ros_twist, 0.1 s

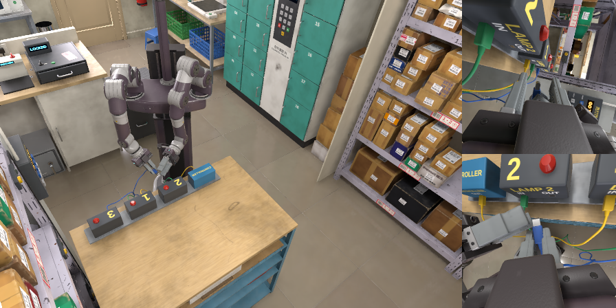R 424 -76 110, 19 53 -83, 70 -67 -27, 15. L 433 -34 111, 85 -46 -26, 19 -19 96, 40. Base. Camera 1580 153 1358, -71 11 -70, 10 99 5

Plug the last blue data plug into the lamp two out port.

right_twist: {linear: {x: 0.003, y: 0.003, z: -0.012}, angular: {x: -0.07, y: -0.04, z: -0.08}}
right_gripper: {position: 0.000}
left_twist: {linear: {x: -0.082, y: 0.065, z: 0.043}, angular: {x: 0.00, y: 0.00, z: 0.00}}
left_gripper: {position: 0.040}
cmd_vel: {linear: {x: 0.000, y: 0.000}, angular: {z: 0.00}}
